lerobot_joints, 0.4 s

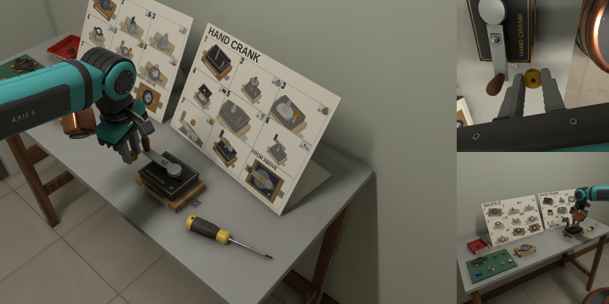R joints -27 -13 117 1 72 -98, 481 213 919, 6 4 -100, -83 -56 -7, 22. Base. Camera 346 -488 1602, 34 62 -71, 88 -48 0
{"j1.pos": -26.7, "j2.pos": -12.9, "j3.pos": 116.7, "j4.pos": 0.6, "j5.pos": 72.0, "j6.pos": -97.6, "grip.pos": 20, "forward.pos": 0.0, "left.pos": 0.0, "turn_left.pos": 0.0}

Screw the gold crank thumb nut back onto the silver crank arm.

{"j1.pos": -21.8, "j2.pos": -6.5, "j3.pos": 111.3, "j4.pos": -0.1, "j5.pos": 74.9, "j6.pos": -102.3, "grip.pos": 0, "forward.pos": 0.1, "left.pos": -0.1, "turn_left.pos": 0.0}
